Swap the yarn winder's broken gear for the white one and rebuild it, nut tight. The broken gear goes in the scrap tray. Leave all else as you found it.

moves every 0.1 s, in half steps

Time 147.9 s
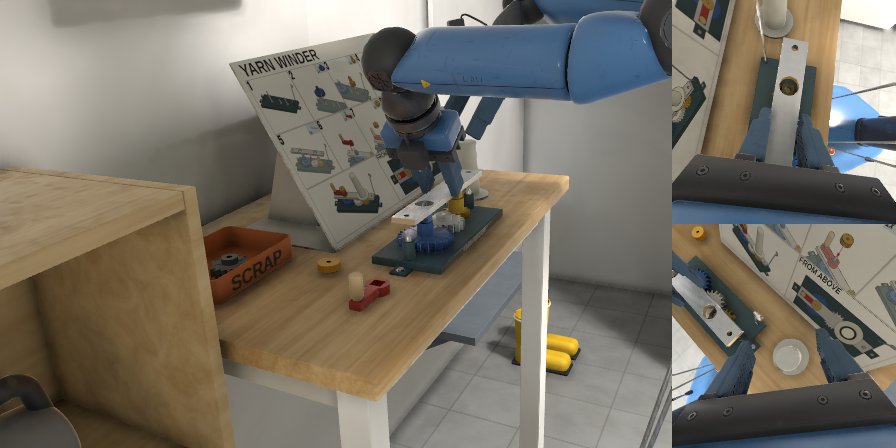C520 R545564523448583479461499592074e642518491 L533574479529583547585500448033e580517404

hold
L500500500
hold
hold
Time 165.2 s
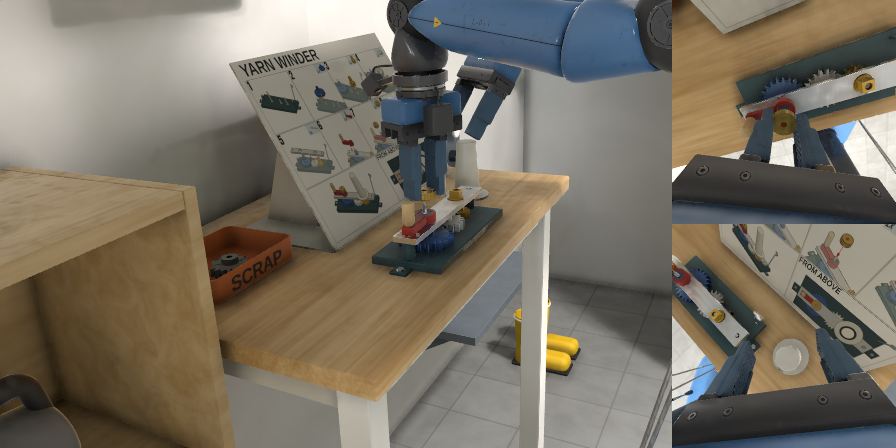C520 R545564523448583479461499592074e642518491 L525572465500600500587500550027e580516407

L500498500501500501500
hold
hold
L500500500
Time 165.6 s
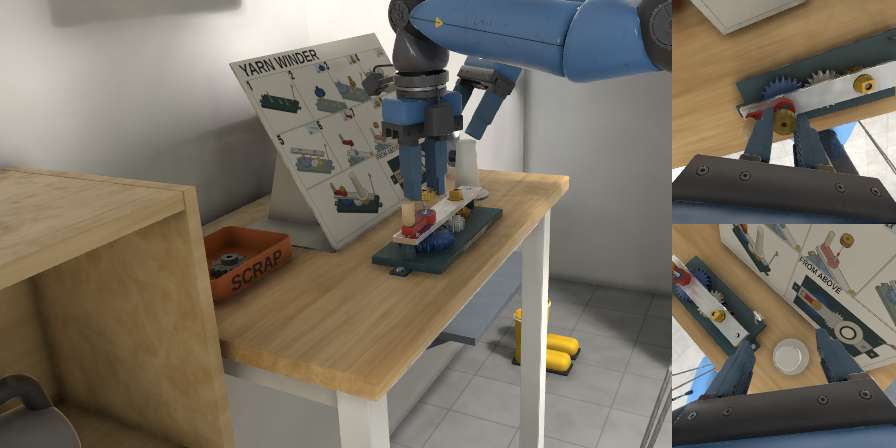C520 R545564523448583479461499592074e642518491 L525572465499600500587500550027e581516407

L500504500
L500508500
L500508500
L501508499
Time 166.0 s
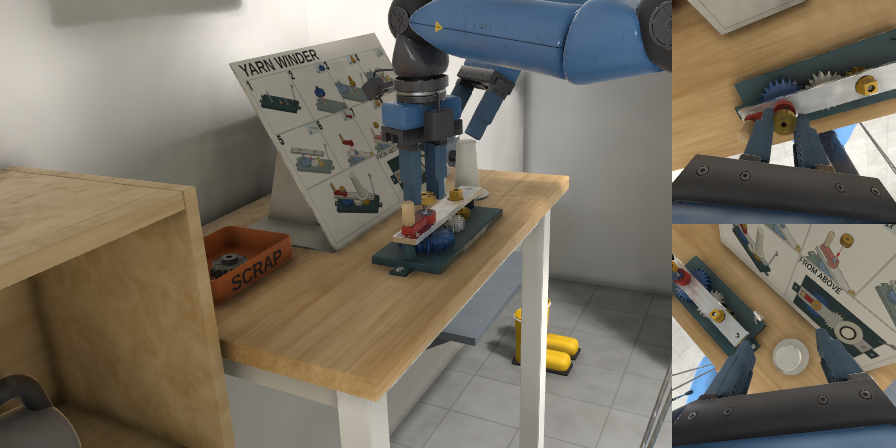C520 R545564523448583479461499592074e642518491 L525573465499600500587500550027e581516407

L501510499
L501512499
L501508499
hold
L501498499
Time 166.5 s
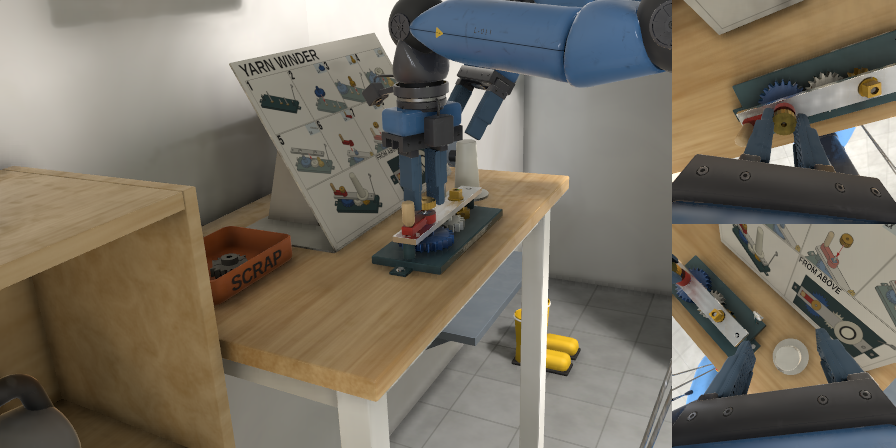C520 R545564523448583479461499592074e642518491 L525575465499600500587500550027e581516407

hold
hold
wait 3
L500500497500548500500
L500500497500598500500
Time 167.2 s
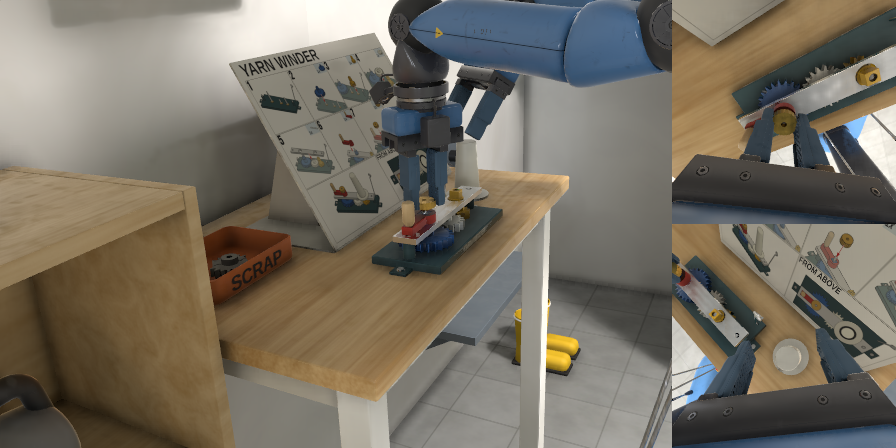C520 R545564523448583479461499592074e642518491 L525575465500600501596500527027e581516407

L500500497500616500500
L501500499499618501500
L501500499499618501500
L500500497500618500500
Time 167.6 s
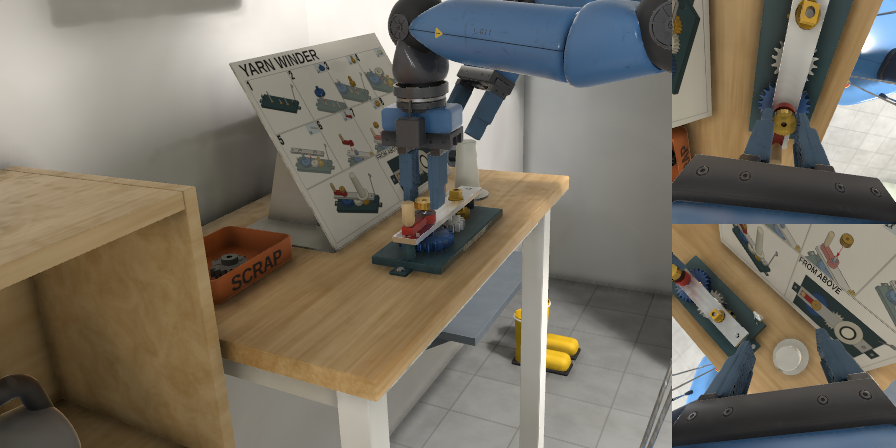C520 R545564523448583479461499592074e642518491 L525575465500600501581501441027e581516407

L500500497499618501500
L500500497499618501500
L500500497499618501500
L500500497499616501500
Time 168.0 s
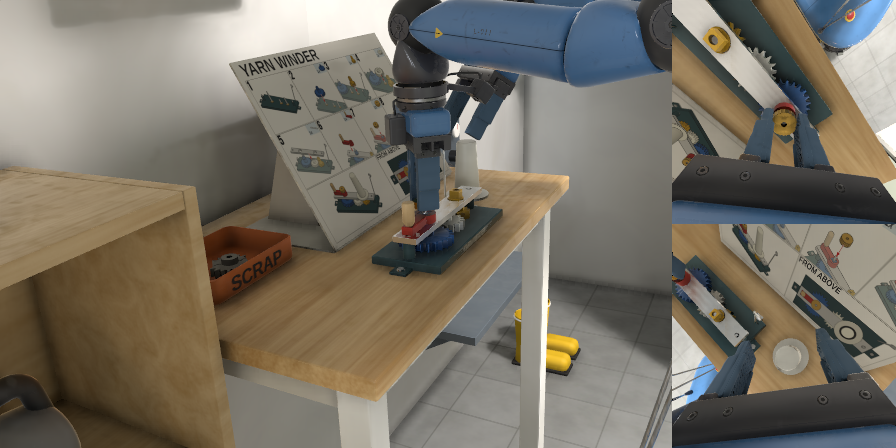C520 R545564523448583479461499592074e642518491 L525575465500600501505501400027e581516407

L500500497499618501500
L500500497499618501500
L501500499499618501500
L501500499499616501500
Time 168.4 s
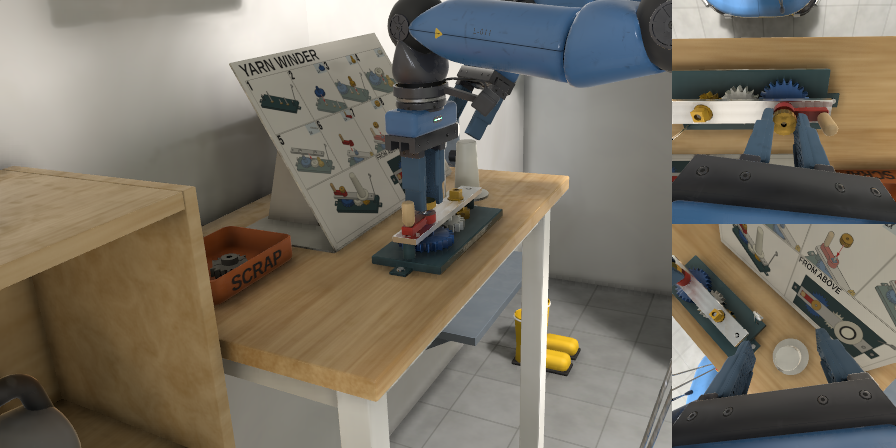C520 R545564523448583479461499592074e642518491 L525575465500600501425500434027e581516407

L500500497499616501500
L500500497499618501500
L500500497499618501500
L501500499499618501500
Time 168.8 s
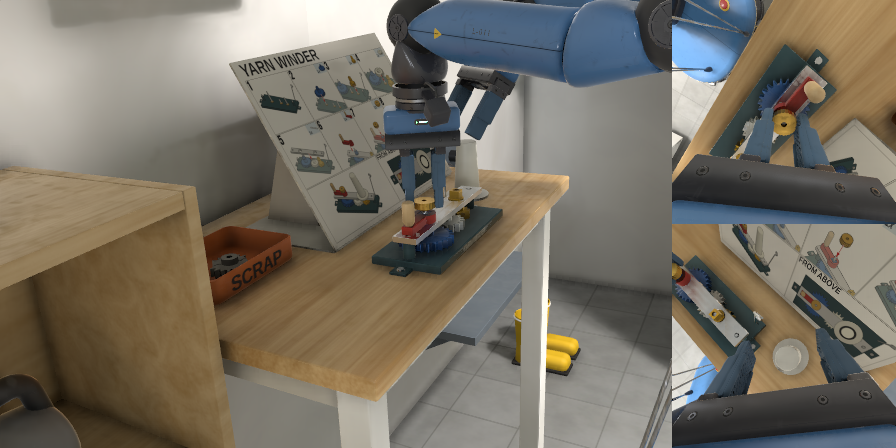C520 R545564523448583479461499592074e642518491 L525575465500600501402500517027e580516407

L501500499500616503500
L501500499500616503500
L501500499499618501500
L501500499499618501500
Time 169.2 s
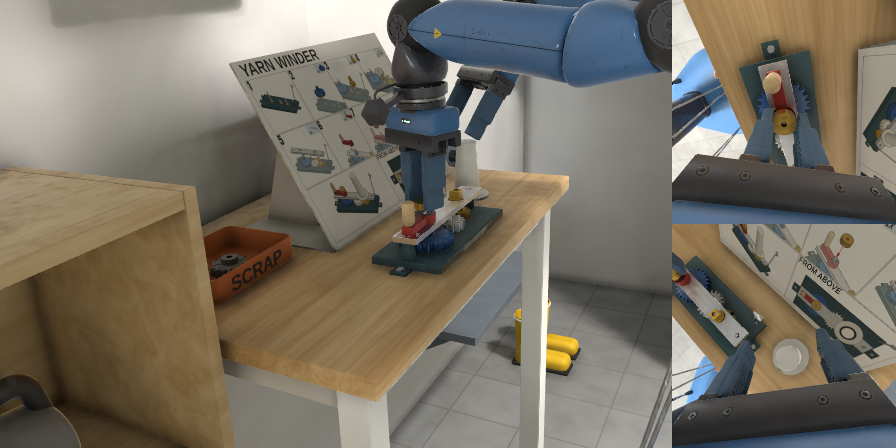C520 R545564523448583479461499592074e642518491 L525575465500600500452500588027e580516407

L501500499501618501500
L501500499500618500500
L501500499499618501500
L501500499500610500500
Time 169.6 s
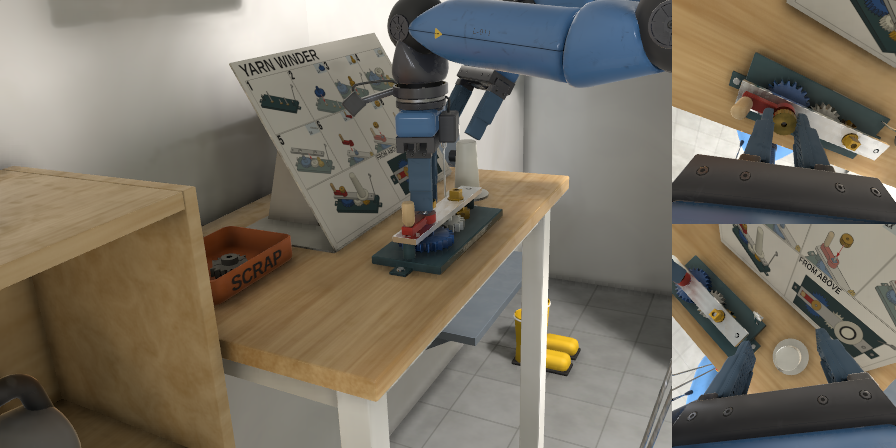C520 R545564523448583479461499592074e642518491 L525575465500600500538500592027e581516407

L501500499500566500500
L501500499500522500500
L501500499500504500500
hold
L501500499500500500510
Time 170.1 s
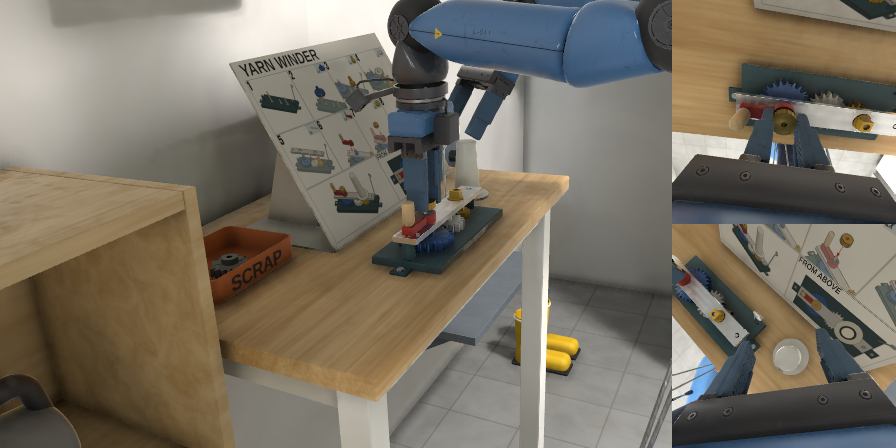C520 R545564523448583479461499592074e642518491 L525575465500600500556500583027e581516407

L501500499500500500509
hold
hold
L500498500500490500500
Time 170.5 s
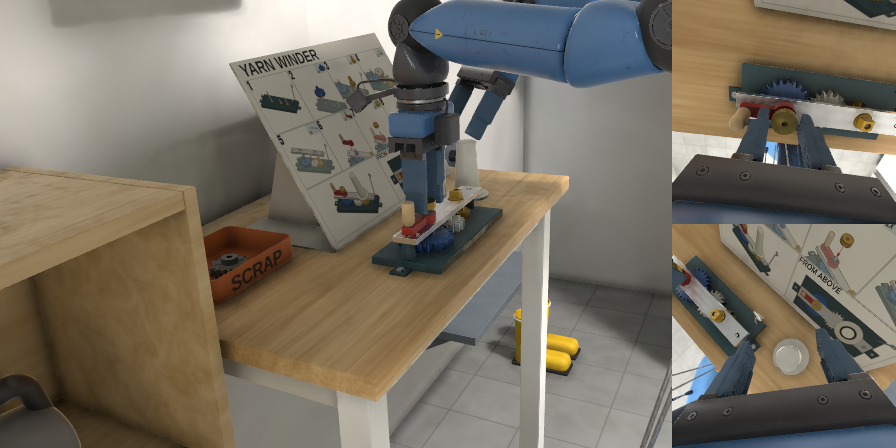C520 R545564523448583479461499592074e642518491 L525575465500600500556500583036e581516407

L500498500500450500500
L500500500500406500500
L500500500500386500500
L500500500500382500500
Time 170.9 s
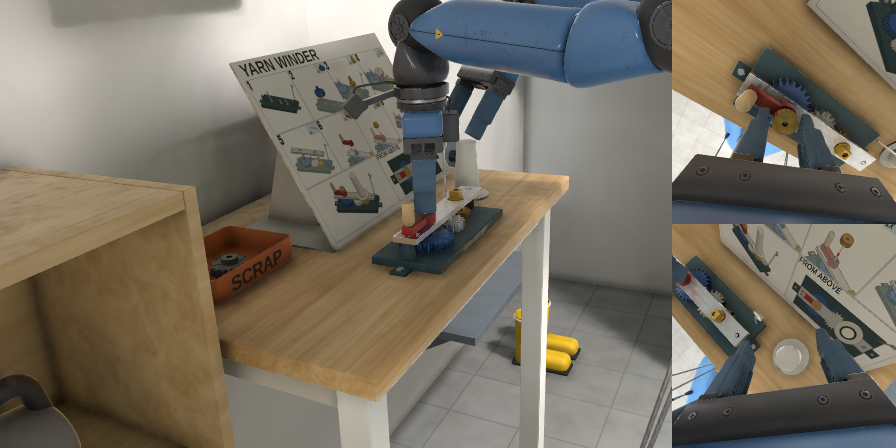C520 R545564523448583479461499592074e642518491 L525575464500600500499500600036e581516407

L500498500500382500500
L500498500500382500500
L500500500500382500500
L500500500500384500500
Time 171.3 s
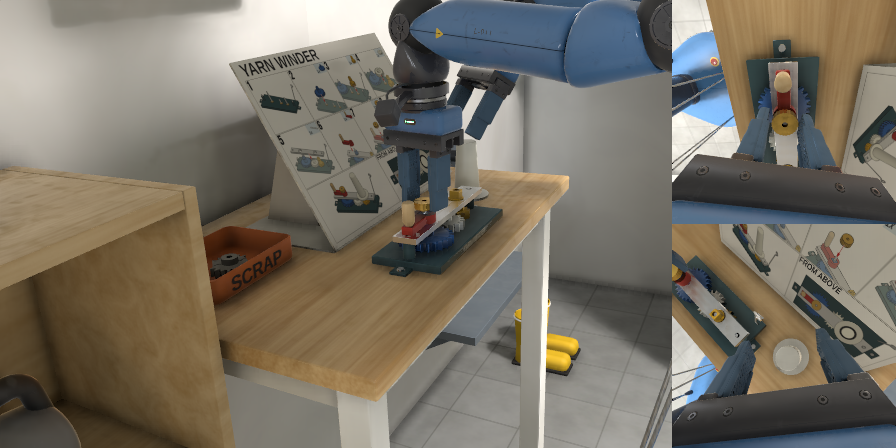C520 R545564523448583479461499592074e642518491 L525575465500600500421500561036e581516407

L500500500501382499500
L500500500501382499500
L500500500500382500500
L500498500500382500500
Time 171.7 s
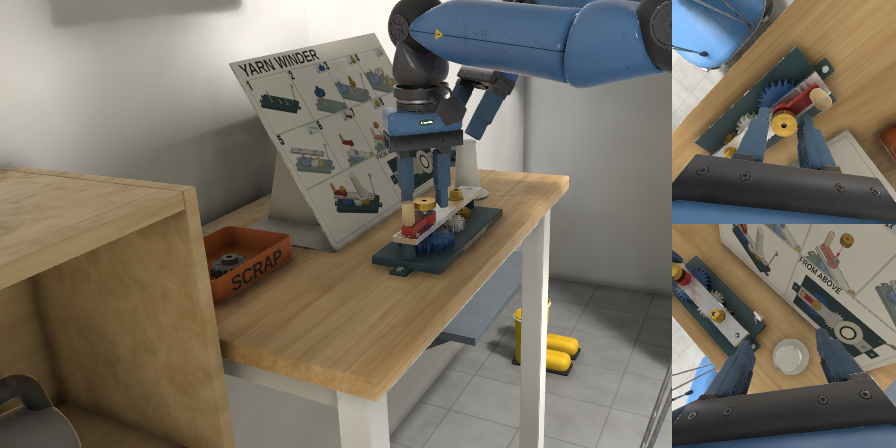C520 R545564523448583479461499592074e642518491 L525575465500600500403500476036e581516407

L500498500500384500500
L501500499501382499500
L500500500501382499500
L500500500500382500500
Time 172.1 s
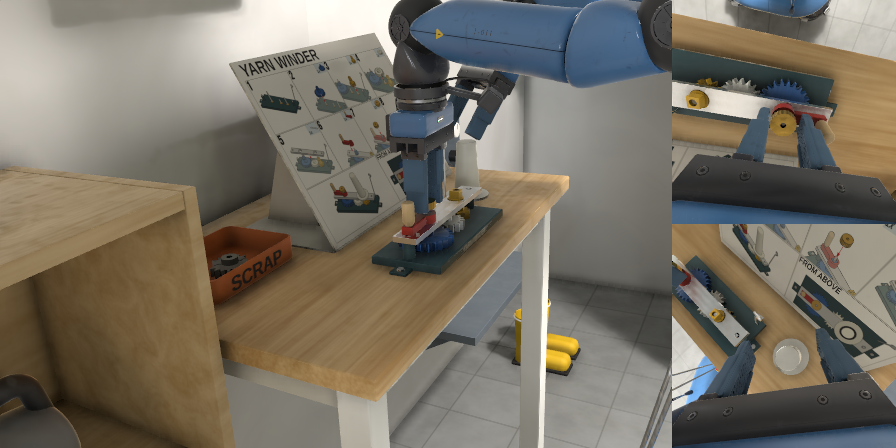C520 R545564523448583479461499592074e642518491 L525575465500600501458500409036e581516407

L500500500500384500500
L500500500501382499500
L500498500501382499500
L500498500500384500500
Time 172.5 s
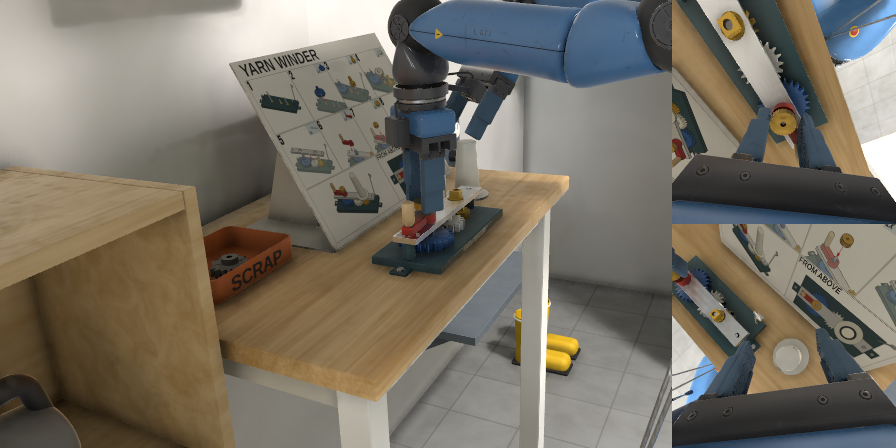C520 R545564523448583479461499592074e642518491 L525575465500600501545500411036e581516407

L500500500500384500500
L501500499500382500500
L501500499500382500500
L500500500501390499464
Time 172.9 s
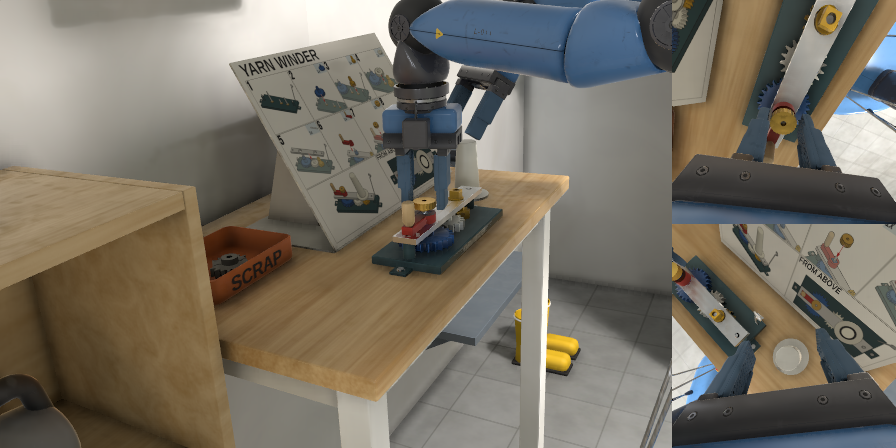C520 R545564523448583479461499592074e642518491 L525575464500600500598500479036e581516407

L500500500501432499500
L500498500500478500500
hold
L500498500500508500500
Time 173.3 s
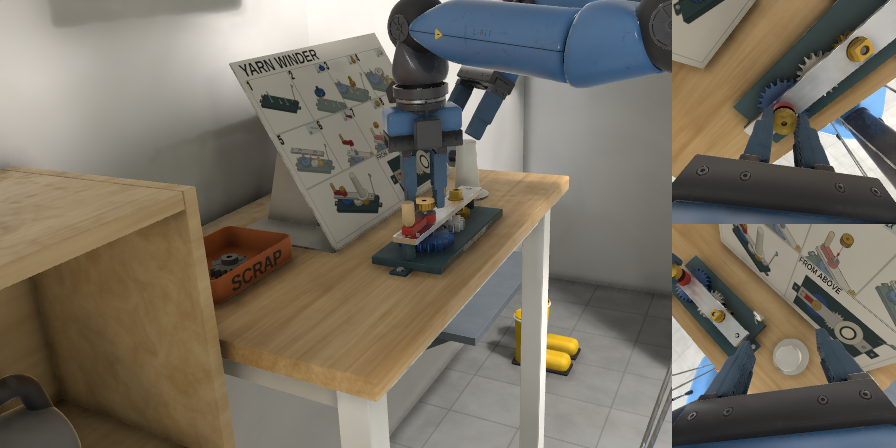C520 R545564523448583479461499592074e642518491 L525575464500600500600500509027e581516407

L500498500500550500500
L500498500499594501500
L501498501499614501500
L503500500500618500500
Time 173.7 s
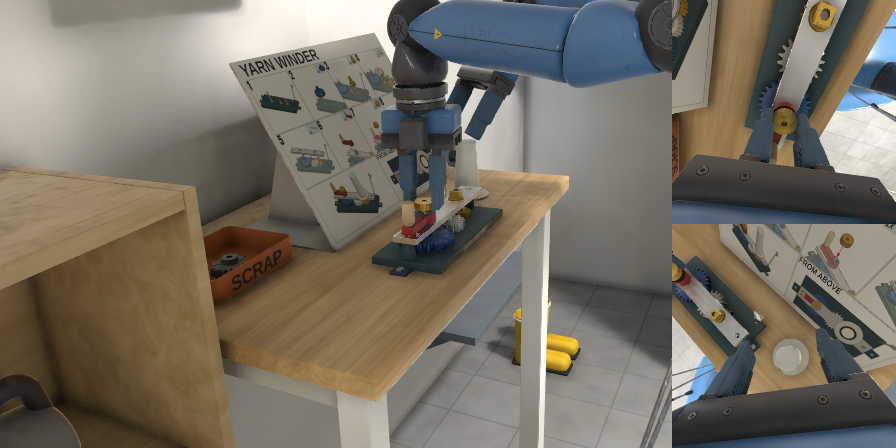C520 R545564523448583479461499592074e642518491 L525575464500600500588500452027e581516407

L503500500500618500500
L503500500500618500500
L503500500500618500500
L504500499500618500500
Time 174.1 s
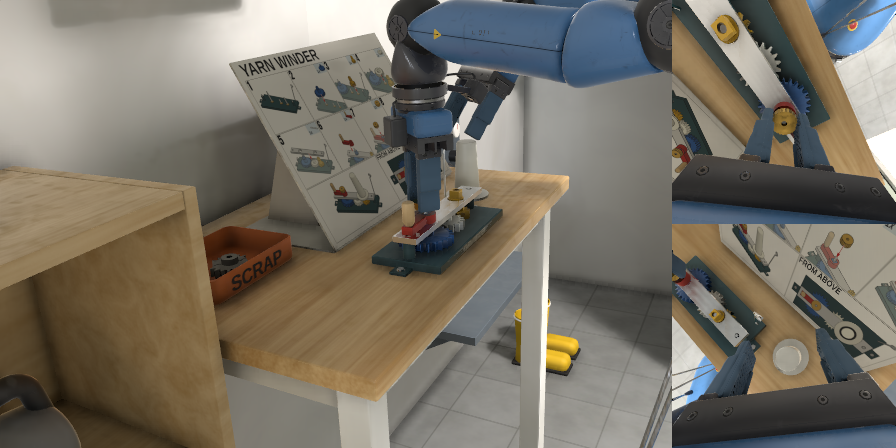C520 R545564523448583479461499592074e642518491 L524575465500600500517500401027e580516407

L504500499500618500500
L503500497500618500500
L503500497500618500500
L503500497500618500500
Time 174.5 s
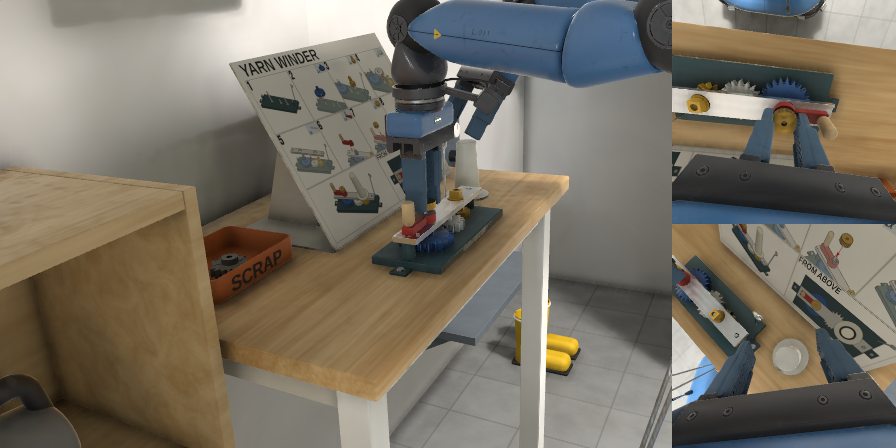C520 R545564523448583479461500592074e642518491 L524575465500600500433500425027e580516407

L503500497500618500500
L501500496500616500500
L501500496499616501500
L501500496499618501500
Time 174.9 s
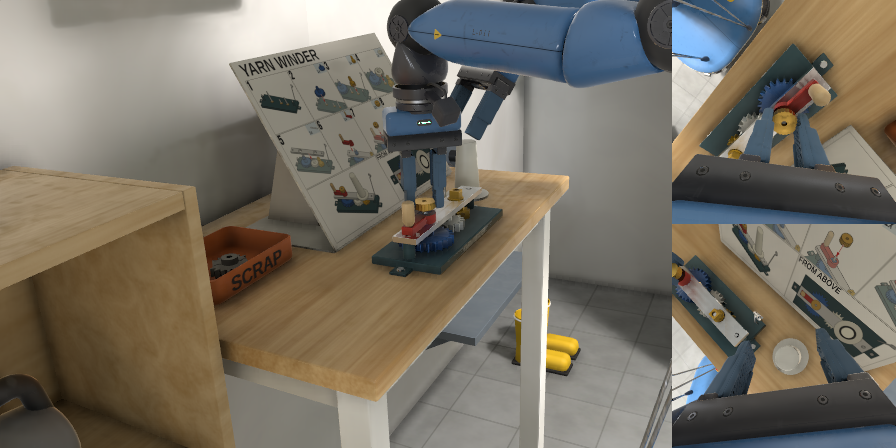C520 R545564523448583479461499592074e642518491 L525576465500600500400500505027e581516407

L501500496499618501500
L500500494499618501500
L500500494499618501500
L499500496500616503500
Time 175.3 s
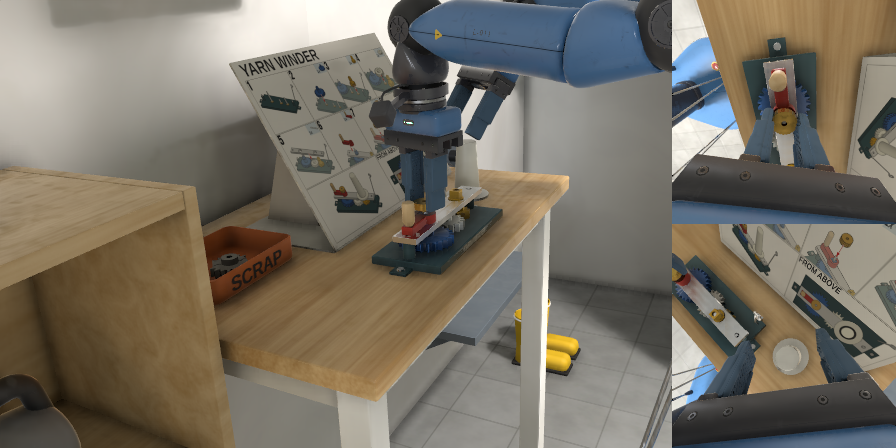C520 R545564523448583479461499592074e642518491 L525576465500600500443500582027e581516407

L499500496500616503500
L499500496499618501500
L497500497500618500500
L499500499501610501500
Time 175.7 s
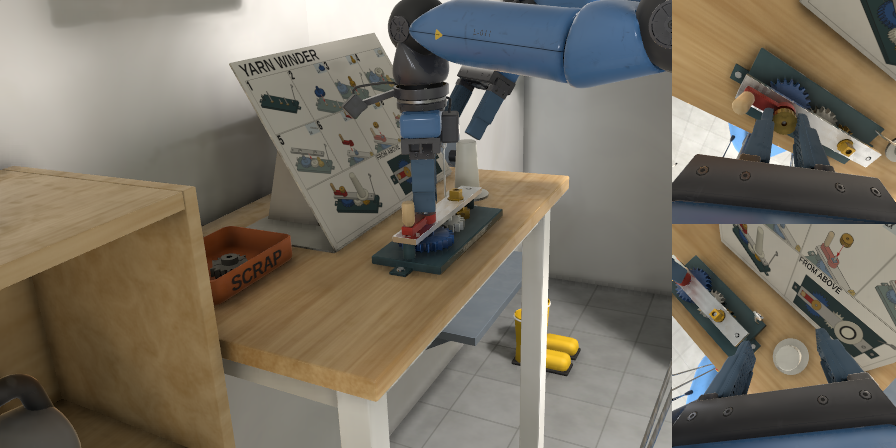C520 R545564523448583479461499592074e642518491 L525576465500600500528500596027e581516407

L499500499500568503500
L499500499500522500500
L499500499500504500500
hold
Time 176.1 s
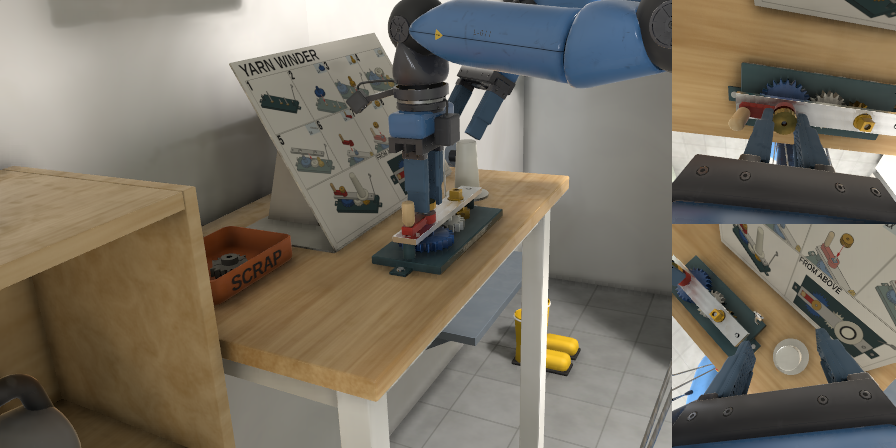C520 R545564523448583479461499592074e642518491 L525576465500600500556500583027e581516407

hold
L499500499500498500510
L499500499500498500509
hold
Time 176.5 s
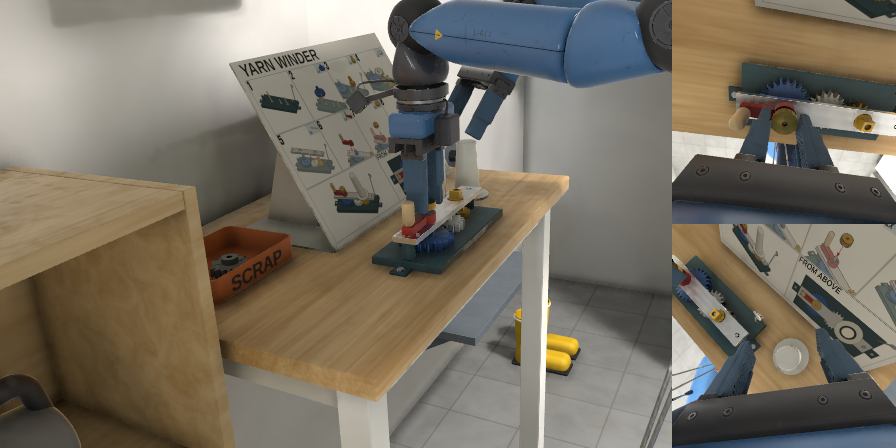C520 R545564523448583479461499592074e642518491 L525576464500600500555500583037e581516407

hold
L500500500500492500500
L501498501500450500500
L501498501500406500500
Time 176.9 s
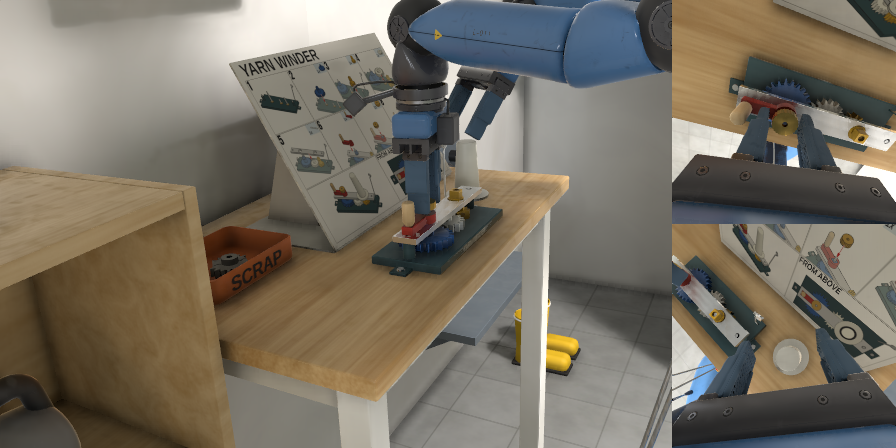C520 R545564523448583479461499592074e642518491 L525576465500600500531500595036e581516407

L500500500500388500500
L500500500500384500500
L501500499500382500500
L501498499500382500500
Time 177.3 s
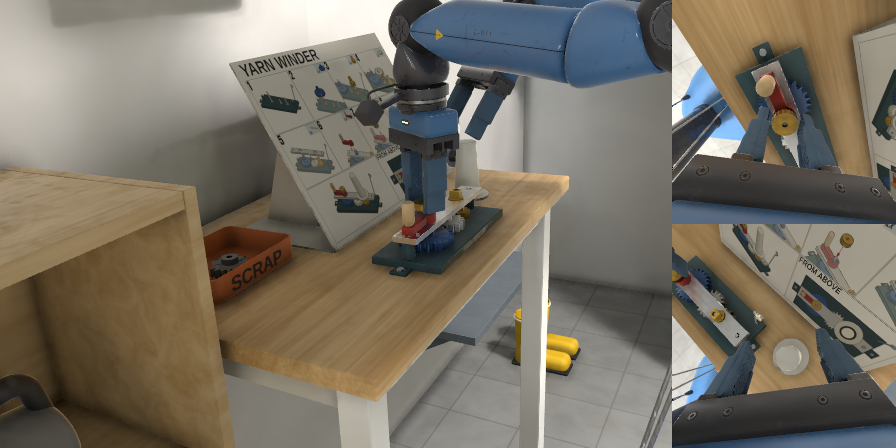C520 R545564523448583479461499592074e642518491 L525576464500600500446500584036e581516407

L500498500500382500500
L500500500500382500500
L500500500501382499500
L500500500501382499500
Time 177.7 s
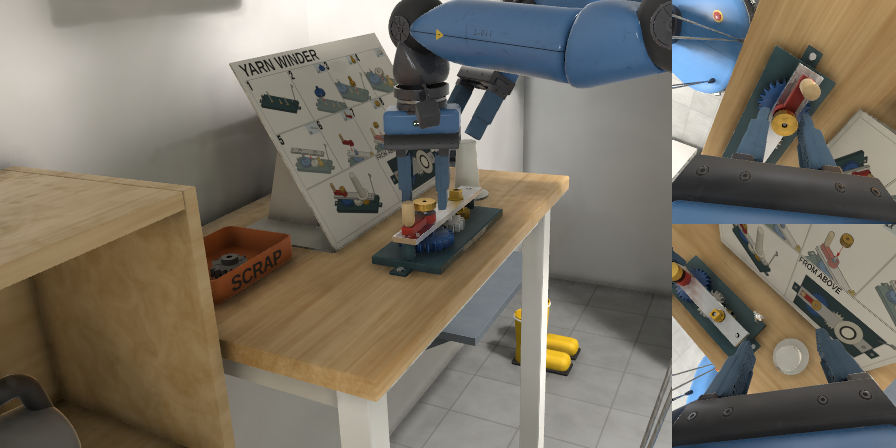C520 R545564523448583479461499592074e642518491 L525576465500600501400500510036e581516407

L500498500500384500500
L500498500500384500500
L500498500501382499500
L500500500501382499500
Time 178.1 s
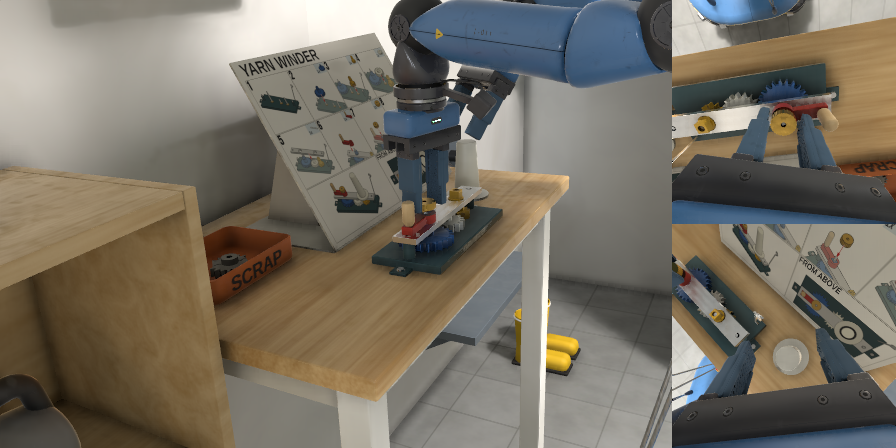C520 R545564523448583479461499592074e642518491 L525575465500600501430500428036e581516407

L500500500500382500500
L500500500500382500500
L500498500501384499500
L500498500501384499500
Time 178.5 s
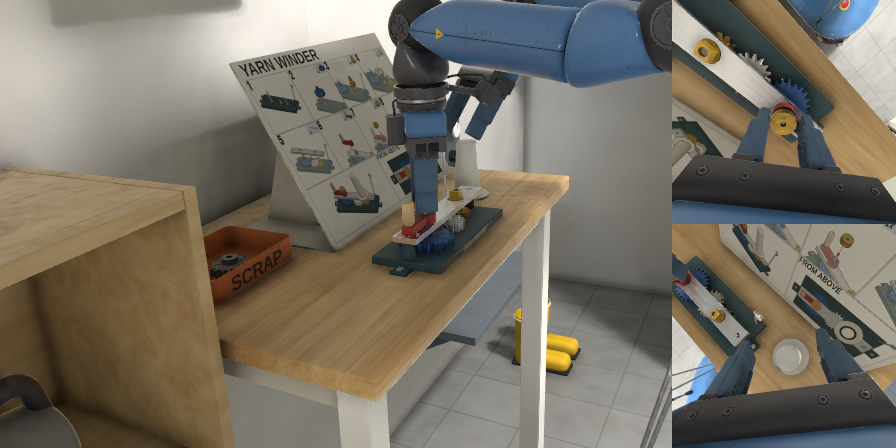C520 R545564523448583479461499592074e642518491 L525575465500600501512501401036e581516407

L501500499500382500500
L501500499500382500500
L500500500501382499500
L500498500501384499500
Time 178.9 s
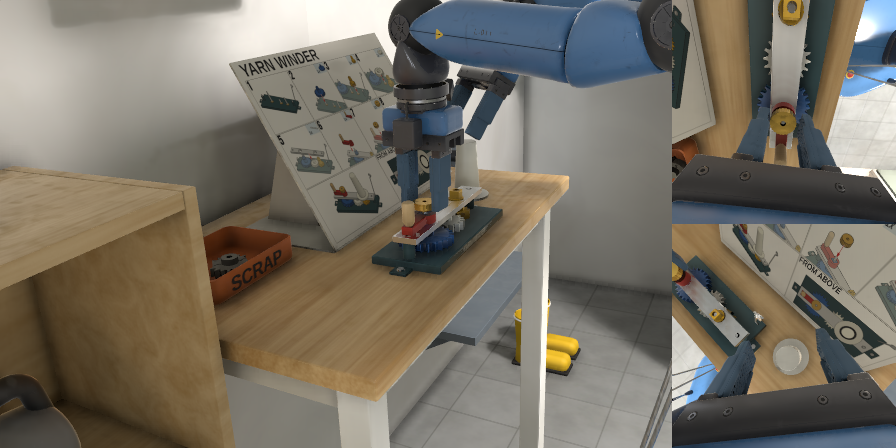C520 R545564523448583479461499592074e642518491 L525575464500600501585500448036e581516407

L500498500500382500500
L500500500500390500464
L500500500500432500500
hold
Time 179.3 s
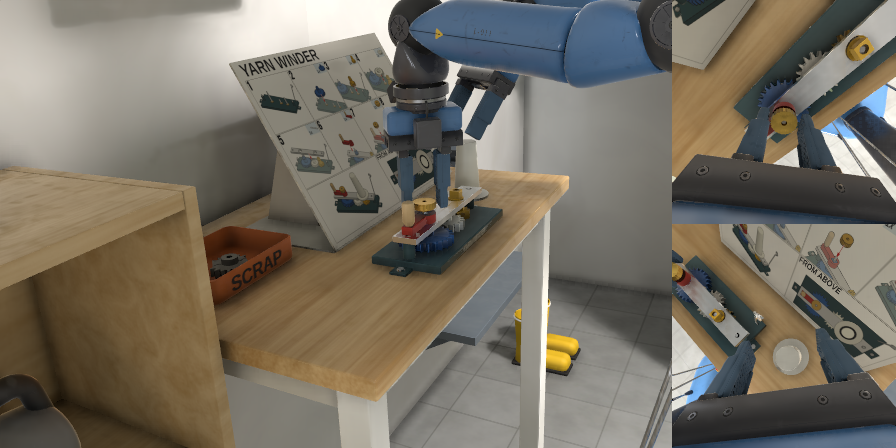C520 R545564523448583479461499592074e642518491 L525575464500600500600500509036e581516407

hold
L500500500500500500500
hold
L500500500500508500500
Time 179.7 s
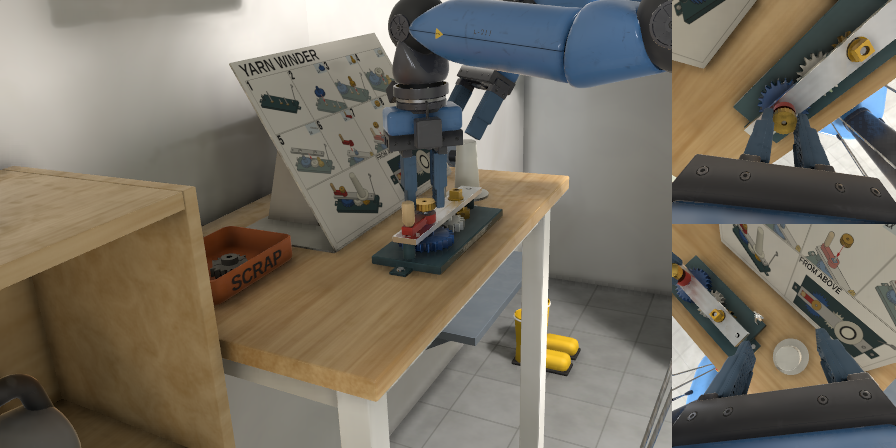C520 R545564523448583479461499592074e642518491 L525575464500600500600500509027e581516407

L500500500500550500500
L500500500500594500500
L500500500500614500500
L503500500500618500500
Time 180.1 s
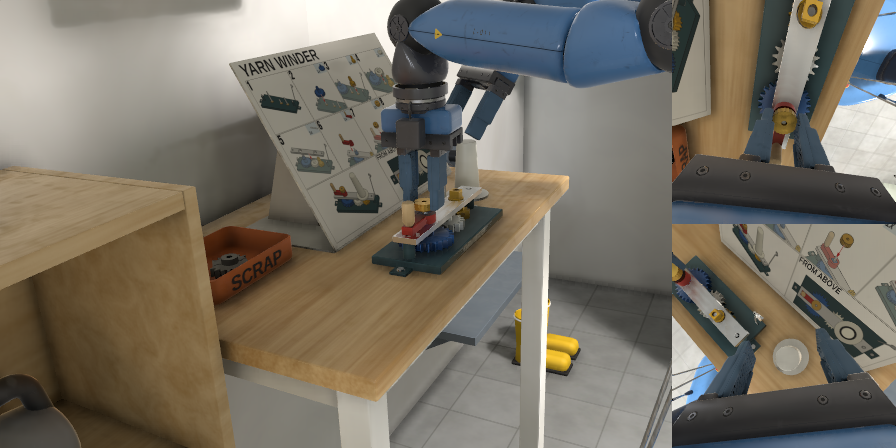C520 R545564523448583479461499592074e642518491 L525575465500600500582500442027e581516407

L503500500500618500500
L503500500500618500500
L503500500500618500500
L504500499499618501500
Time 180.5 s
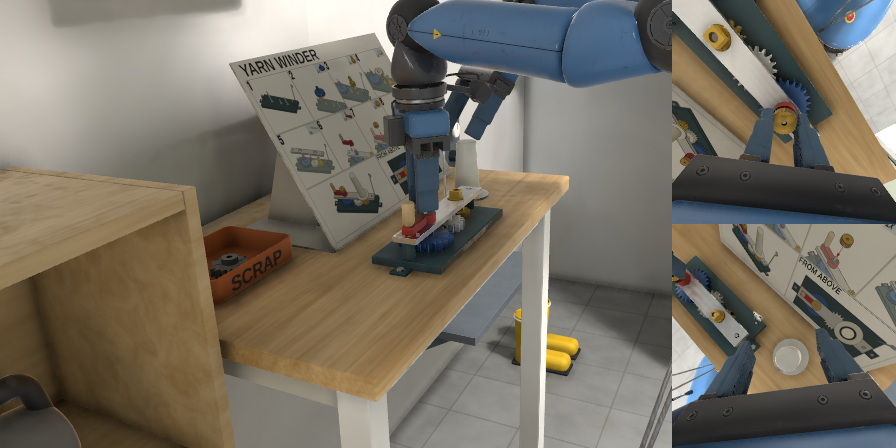C520 R545564523448583479461499592074e642518491 L524575465500600500506500400027e580516407

L503500497499618501500
L503500497500618500500
L503500497500618500500
L503500497500618500500
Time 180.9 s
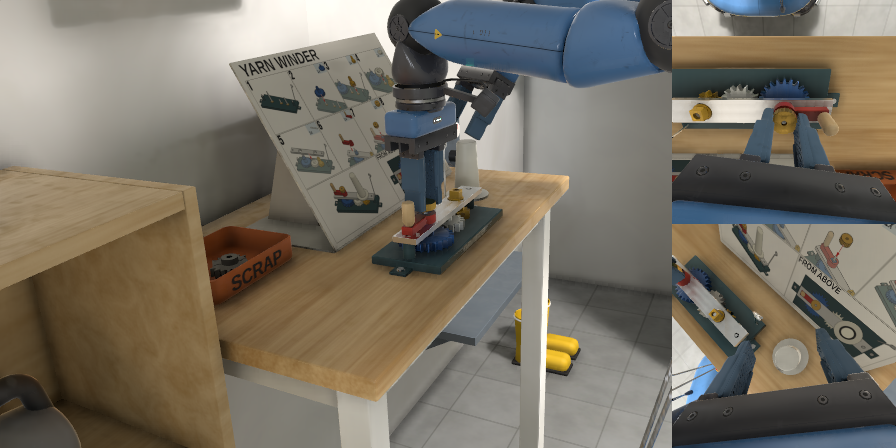C520 R545564523448583479461500592074e642518491 L524575465500600501425500434027e581516407

L503500497499618501500
L501500496499616501500
L501500496499616501500
L501500496499618501500
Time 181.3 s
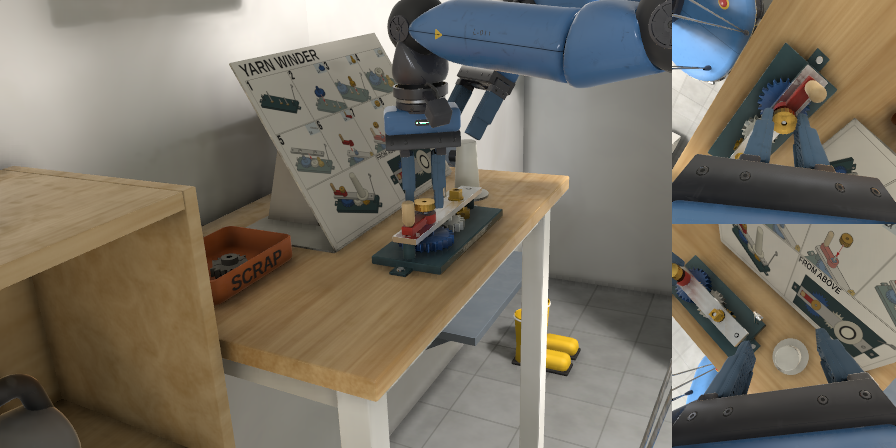C520 R545564523448583479461499592074e642518491 L525575465500600501401500517027e581516407

L501500496499618501500
L501500496499618501500
L500500497499618501500
L499500496500618503500
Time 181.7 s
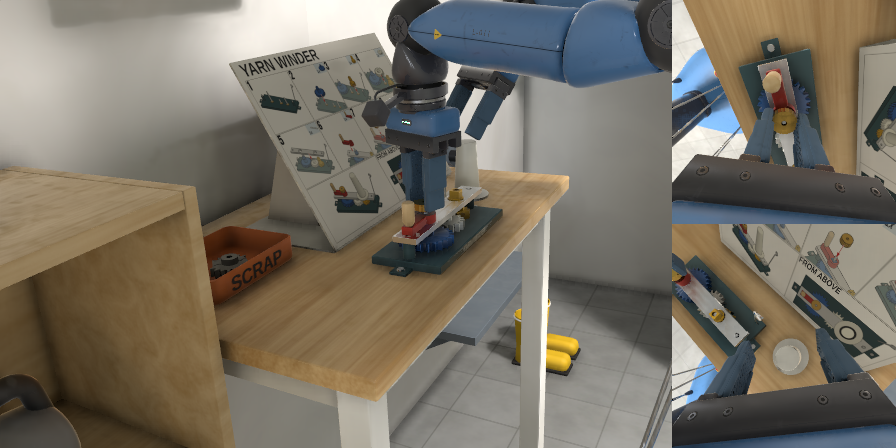C520 R545564523448583479461499592074e642518491 L525575465501600500452500588027e580516407

L499500496500616503500
L499500496500618503500
L500500497499618501500
L499500499499608501500
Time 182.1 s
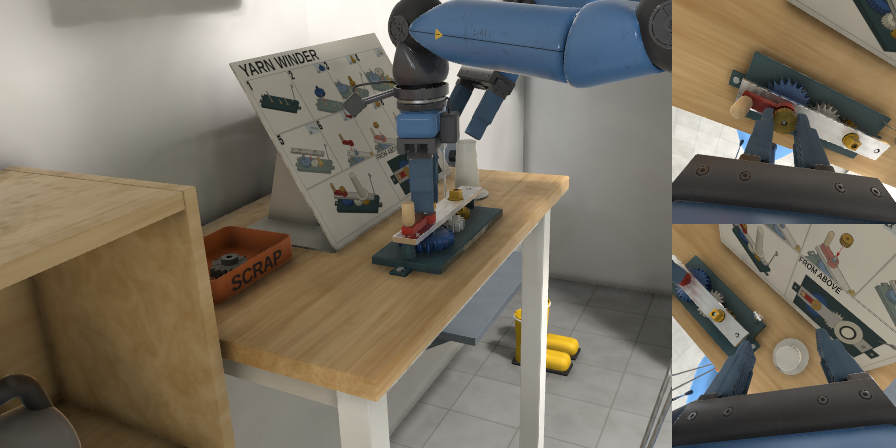C520 R545564523448583479461499592074e642518491 L525576465500600500538500593027e581516407

L499500499500568500500
hold
hold
hold
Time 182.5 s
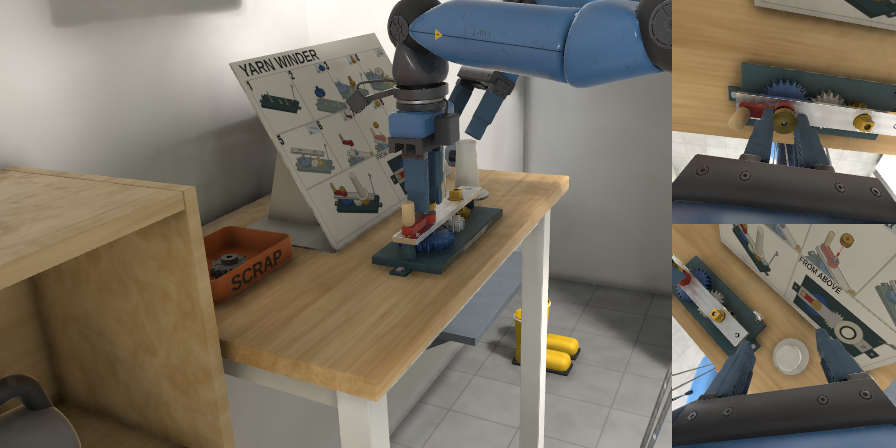C520 R545564523448583479461499592074e642518491 L525576465500600500555500583027e581516407

L499500499501500501510
L499500499501500501509
hold
hold
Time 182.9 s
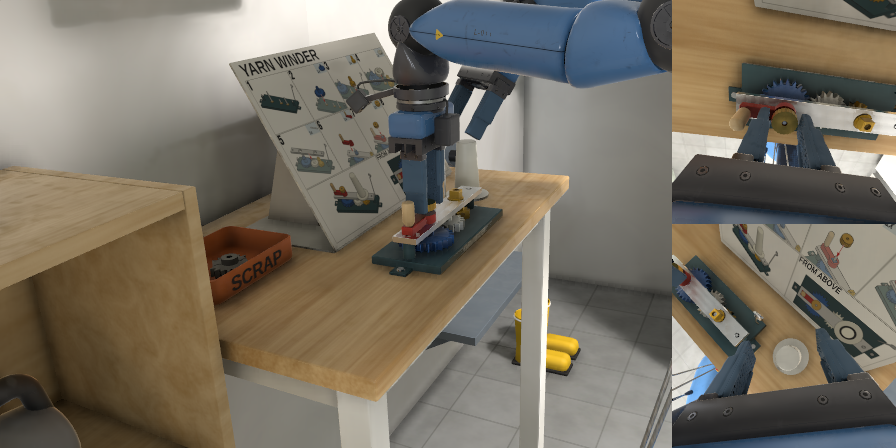C520 R545564523448583479461499592074e642518491 L525576464500600501555499583037e581516407

hold
hold
L501500501500492500500
L501500501500450500500
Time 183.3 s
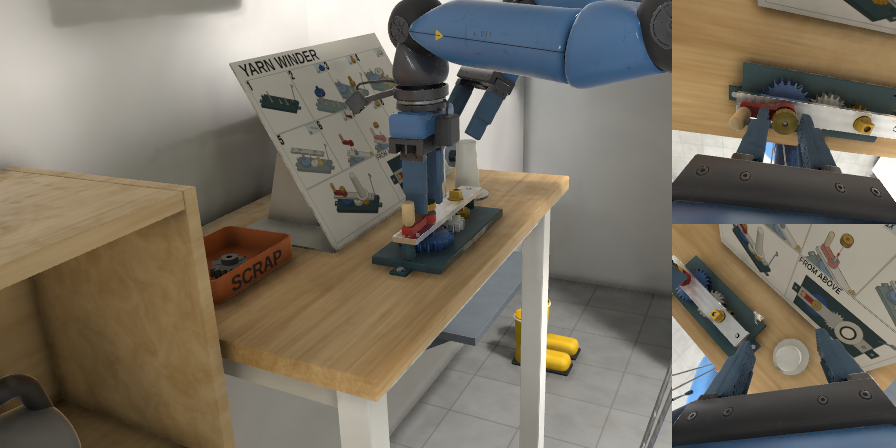C520 R545564523448583479461499592074e642518491 L525576464500600501553499585036e581516407

L500498500500406500500
L500498500500386500500
L500500500499384499500
L500500500500382500500
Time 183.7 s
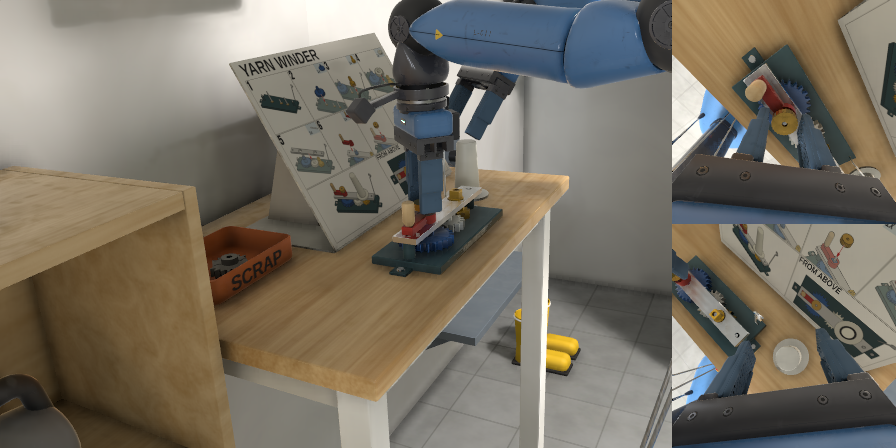C520 R545564523448583479461499592074e642518491 L525576465500600500466500594036e581516407

L500500500500382500500
L501500499501382499500
L500498500501384499500
L500498500500384500500
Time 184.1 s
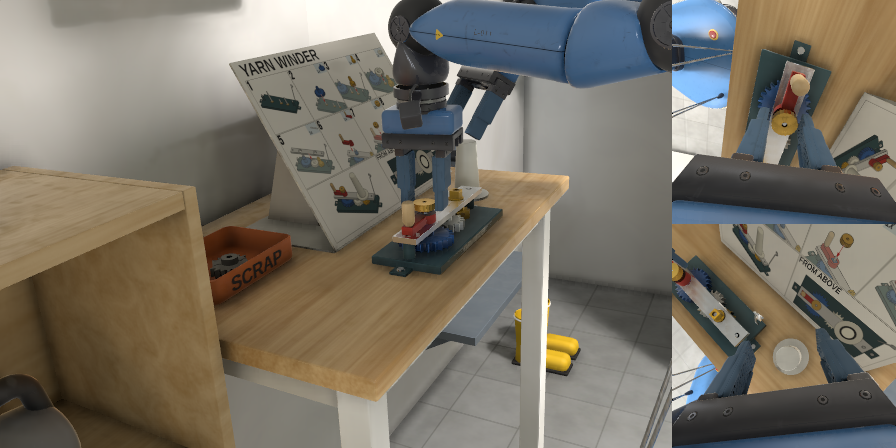C520 R545564523448583479461499592074e642518491 L525575465500600501405500532036e581516407

L500500500500382500500
L500500500500382500500
L500500500501382499500
L500500500501382499500
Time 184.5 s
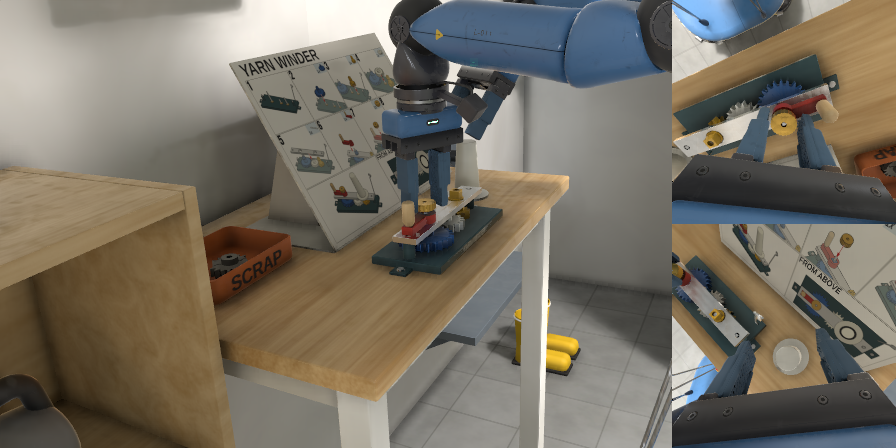C520 R545564523448583479461499592074e642518491 L525576465500600501416500445036e581516407

L501500499500382500500
L501498499500384500500
L500498500501384499500
L500500500501382499500
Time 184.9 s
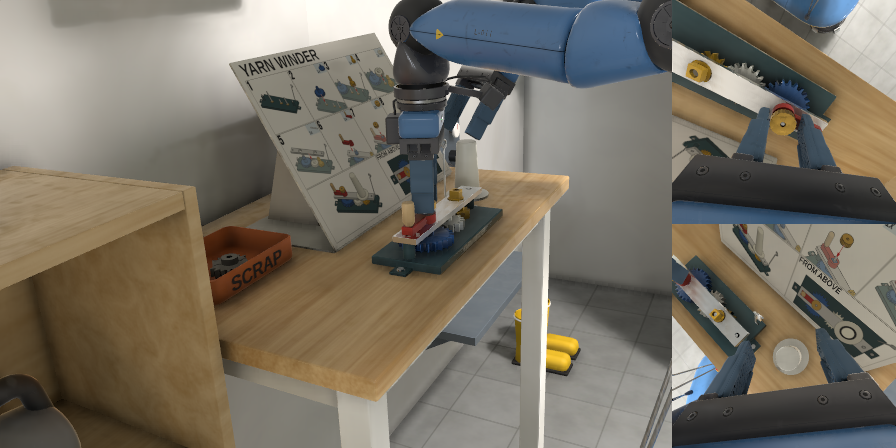C520 R545564523448583479461499592074e642518491 L525576465500600500490500400036e581516407

L500500500500382500500
L500500500500382500500
L500500500501382499500
L500500500501382499500
